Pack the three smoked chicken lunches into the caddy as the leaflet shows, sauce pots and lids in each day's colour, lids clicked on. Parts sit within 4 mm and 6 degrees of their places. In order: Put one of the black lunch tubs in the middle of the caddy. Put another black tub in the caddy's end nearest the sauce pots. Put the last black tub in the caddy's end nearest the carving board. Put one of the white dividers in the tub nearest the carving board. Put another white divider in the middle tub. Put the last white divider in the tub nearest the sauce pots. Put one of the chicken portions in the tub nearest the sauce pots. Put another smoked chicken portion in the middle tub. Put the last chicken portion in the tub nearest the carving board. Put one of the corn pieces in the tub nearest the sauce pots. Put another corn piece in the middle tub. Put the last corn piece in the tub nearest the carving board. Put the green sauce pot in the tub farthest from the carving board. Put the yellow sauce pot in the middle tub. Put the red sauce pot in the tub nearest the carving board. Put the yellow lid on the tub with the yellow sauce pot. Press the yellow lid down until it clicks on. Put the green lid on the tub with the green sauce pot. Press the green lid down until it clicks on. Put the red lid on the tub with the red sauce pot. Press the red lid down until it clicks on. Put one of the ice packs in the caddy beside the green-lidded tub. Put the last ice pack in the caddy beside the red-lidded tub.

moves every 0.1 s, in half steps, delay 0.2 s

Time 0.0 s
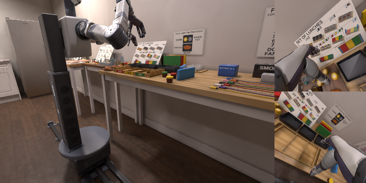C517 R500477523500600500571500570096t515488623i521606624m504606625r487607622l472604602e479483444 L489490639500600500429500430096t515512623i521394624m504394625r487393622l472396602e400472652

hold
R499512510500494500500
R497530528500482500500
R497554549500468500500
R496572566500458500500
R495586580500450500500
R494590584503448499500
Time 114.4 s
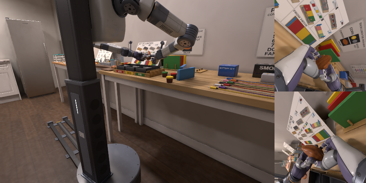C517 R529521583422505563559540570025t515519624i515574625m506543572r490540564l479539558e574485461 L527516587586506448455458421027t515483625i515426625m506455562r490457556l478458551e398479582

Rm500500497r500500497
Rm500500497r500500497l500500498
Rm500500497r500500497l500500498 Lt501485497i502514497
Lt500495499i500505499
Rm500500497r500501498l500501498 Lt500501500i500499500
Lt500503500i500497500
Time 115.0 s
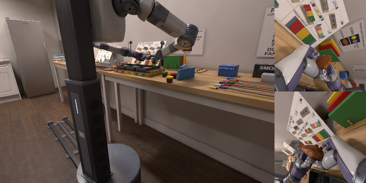C517 R528521583422505563559540570025t515519624i515574625m506543567r490540560l479540554e574485461 L527516587585506448455458421027t515483625i515426625m506455562r490457556l478458551e398479582

Lt500505500i500495500
Rm500501498r499501499l500501499 Lt500512500i500486500m500501505r500500503l501502503
Lt500510500i500489500m500501506r500501504l500501503
Lt500506500m500500506r500502507l501502505
Rm500501500r500501499 Lt500501500m500500506r500501504l500501503
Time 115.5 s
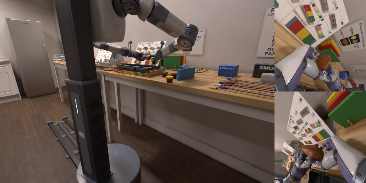C517 R528521583422505563559540570025t515519624i514574625m506544564r490541558l479541552e574485461 L527516587586506449455458421037t515489625i515419625m506456563r490458556l478458551e398479582

Lt500499500m500500506r500500504
L497500503r500500502l500500502
L473500515r500500502
R500500500499498498500 L448500529503502500500r500500502
R504502499501492489500 L426500540512510505500l501500502
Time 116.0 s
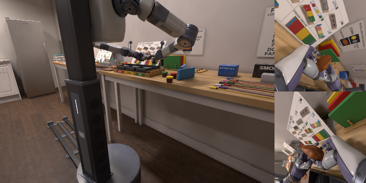C517 R528521583422505563559540570026t515519624i514574625m506545563r490542556l478541551e574485461 L527516587586506448455458421045t515495625i515412625m506456573r490459564l478460556e397479582

R510502499502484477500 L417500545526520509500r500501501e440490488
R517506498504474465500 L417502545539528514500r500501501
R523506499506466455500 L420506539547534515500
R524508498507460449500 L421508536551538517500
R523508496507458447500 L415508536551538517500
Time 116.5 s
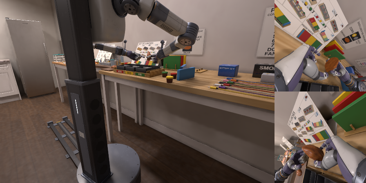C517 R530522583417516554556531577026t515518624i514574625m506545563r490542556l478541551e575483462 L509517596578520441448468421045t515494625i515412625m506456574r490460566l479460559e384478579

R521508497508458448500 L413506537551538517500e472470501
R519508497510458450500 L414508535551540517500e474470501
R519508497508458451500 L416508535551542517500e479476500
R519508497508458451500 L418510533550542515500e480480498
R519508497511458451500 L415510533551542514500e477476498
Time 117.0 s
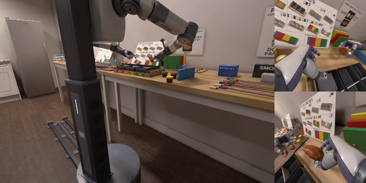C517 R536525581418551526532504595026t515518624i514574625m506545563r490542556l478541551e575481466 L487520605551558437426493433045t515494625i515412625m506456574r490460566l479460559e376472578

R516508497511456451500 L414510532551542514500
R515508495511456454500 L415510530549542514500
R512508495512454453500 L415512530549542514500
R512510495511454454500 L417512529549544514500
R510508497512454456500 L420512526549544514500
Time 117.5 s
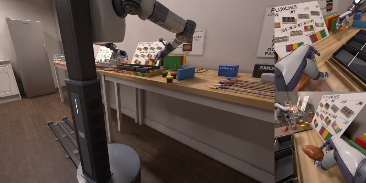C517 R541529579442581504492489599026t515518624i514574625m506545563r490542556l478541551e574476473 L464524615521588457406505465045t515494625i515412625m506456574r490460566l479460559e370467577

R507508496512454456500 L427514523547544512500
R506508495512452456500e497476527 L438516519544542512500
R506508495510452457500e497474524 L449520517531530508500
R509512495510456462500e496482520 L461524515
R513522494508470475500 L478518508503504500500
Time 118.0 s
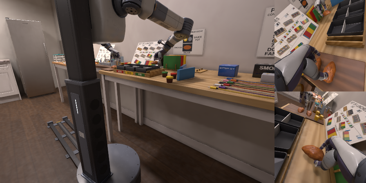C517 R545532578479598497448491585026t515518624i514574625m506545563r490542556l478541551e573472480 L443528623501600494400501505045t515494625i515412625m506456574r490460566l479460559e363463574

R522530492504486489500
R519526492 L500500500
hold
R500500500
hold
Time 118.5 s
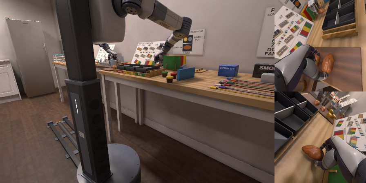C517 R550538576498600500429499571026t515518624i514574625m506545563r490542556l478541551e572472482 L438531625499600500401499511045t515494625i515412625m506456574r490460566l479460559e361463573

L500500500
hold
R500508500498500501500
R500520500498500504500t500519496i503481496r500501499
R497528500500500506500
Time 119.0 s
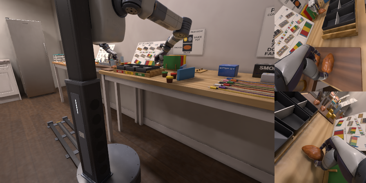C517 R550538576498600500429499571026t515518624i514574625m506545563r490542556l478541551e572472482 L438531625499600500401499511045t515494625i515412625m506456574r490460566l479460559e361463573

R497528500500500506500
R500528500
R500524500
R500516500t501509499i501490499
Rt501500500i500499500
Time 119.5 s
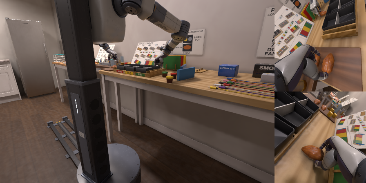C517 R549544576494600499430497571026t513519624i515574625m506545563r490543556l478541551e570476483 L438531625499600500401499511045t515494625i515412625m506456574r490460566l479460559e361463573

Rt500498500i500502500
Rt500496500i500504500
Rt500490500i500510500m500499503r500499502l500499502
Rt501487500i500513500m500499507r500497503l500499504
Rt502487500i500509500m500498508r500498506l500499503
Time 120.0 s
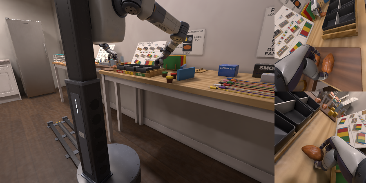C517 R549546576494600499430497571031t513516624i515577626m506545563r490543556l478541551e569477483 L438531625499600500401499511045t515494625i515412625m506456574r490460566l479460559e361463573

Rt502494500i500503500m500499507r500499504l501499505
Rt501500500
Rt500503500m500500503r500500502l501499504
Rr500500502l500500502
Rt500502500r500500502
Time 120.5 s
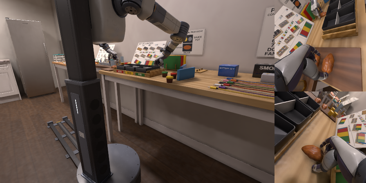C517 R549546576494600499430497571048t515503624i515588626m506543573r490540562l479540557e569477483 L438531625499600500401499511045t515494625i515412625m506456574r490460566l479460559e361463573

Rr500500502l500500501
Rr500500502
R500486500r500500502
R500462500
R500448500500510500500
R499456496502528499500e532464470
R498472494500544497500
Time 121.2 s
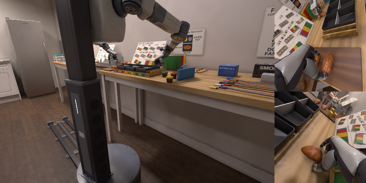C517 R549543576494600499430497571045t515506624i515588626m506543574r490540566l479539560e570476483 L438531625499600500401499511045t515494625i515412625m506456574r490460566l479460559e361463573

R498484494500556497500
R493490495500560497500
R492492494500562497500e513494473
R493492495502560499500e502528475
R497494497502552499500e496534483
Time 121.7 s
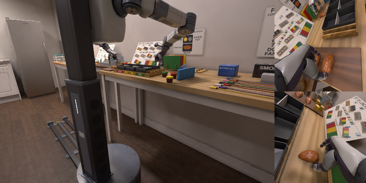C517 R549536575497600501461498592045t515506624i515588626m506543574r490540566l479539560e577467476 L438531625499600500401499511045t515494625i515412625m506456574r490460566l479460559e361463573

R502496499502538499500
R500496500500526497500
R498498501500516497500
R498498501502508499500
hold
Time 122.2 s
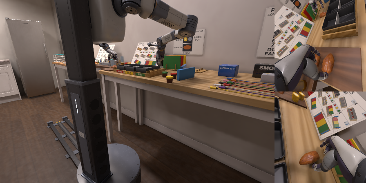C517 R548534574499600503500497600045t515506624i515588626m506543574r490540566l479539560e577471472 L438531625499600500401499511045t515494625i515412625m506456574r490460566l479460559e361463573

hold
hold
R502520499
R502538499499498498500
R500548497497496500500
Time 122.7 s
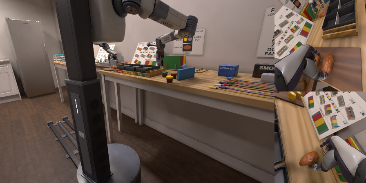C517 R548534574500600503504497600045t515506624i515588626m506543574r490540566l479539560e577472472 L438531625499600500401499511045t515494625i515412625m506456574r490460566l479460559e361463573

R500542500
R499538498
R499530498
R500518500
R500508500
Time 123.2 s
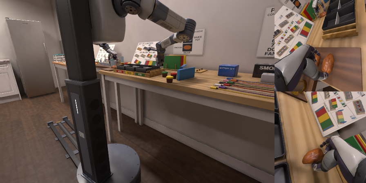C517 R548544574500600502502498600045t515506624i515588626m506543574r490540566l479539560e575476472 L438531625499600500401499511045t515494625i515412625m506456574r490460566l479460559e361463573

hold
Rt500505500i500497500
hold
Ri500497500
Rt500504500i500497500
Rt500504500i500497500
Rt500504500i500501500
Rt500503500i500498500
Rt501509500i501491500m500500498r500500498l500500498
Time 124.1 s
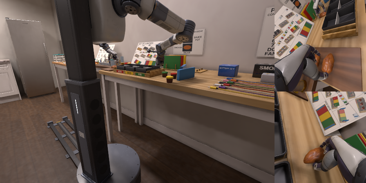C517 R548546574500600502502498600040t515510624i515585626m506543574r490540566l479539560e574478472 L438531625499600500401499511045t515494625i515412625m506456574r490460566l479460559e361463573

Rt501515499i501483499m500500497r500500497l501500497
Rt501516498i501483498m500500497
Rt501518497i501483497m500500497r500500497l501501497
Rt501519497i502483497m500500497r500500497
Ri502483497m500500497l500500498
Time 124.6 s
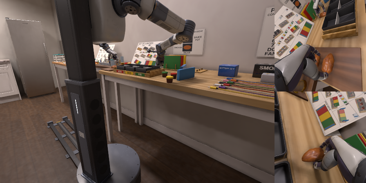C517 R548546574500600502502498600034t515513624i515580626m506543571r490540563l479539557e574478472 L438531625499600500401499511045t515494625i515412625m506456574r490460566l479460559e361463573

Rm500500497r500500497l500500498
Rm500500497l500500498
R500496500
R500472500m500500497r500501498l500501498
R499442498502498499500e516468494
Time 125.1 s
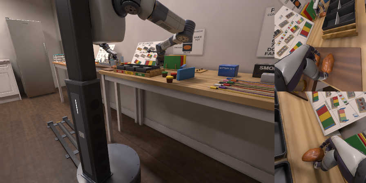C517 R548546574500600502502498600033t515514624i515580625m506543566r491540559l479540553e574478472 L438531625499600500401499511045t515494625i515412625m506456574r490460566l479460559e361463573

R488416486502492499500e524456488
R478412471500484500500m500501499r499501499l500501499e526454478
R472434461498466501500e525456474
R469460458498446501500e520462475
R465482453498436501500m500501499r500501499
